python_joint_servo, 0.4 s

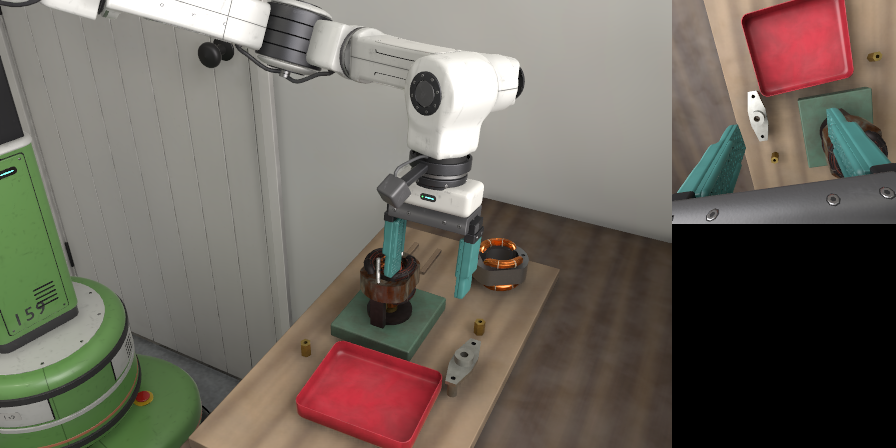R joints -62 66 77 75 -72 -92 -112, 853 169 172, 4 -16 -99, -98 -22 -1, 80. Torso joints 528. Camera 1235 -387 677, -58 61 -54, 74 68 -3
arm.servo_j([-1.080, 1.156, 1.336, 1.310, -1.259, -1.603, -1.959])
arm.gripper.move(0.080)
torso.move(0.528)

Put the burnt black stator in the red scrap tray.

arm.servo_j([-1.345, 1.079, 1.302, 1.517, -1.411, -1.669, -1.898])
arm.gripper.move(0.094)
torso.move(0.527)
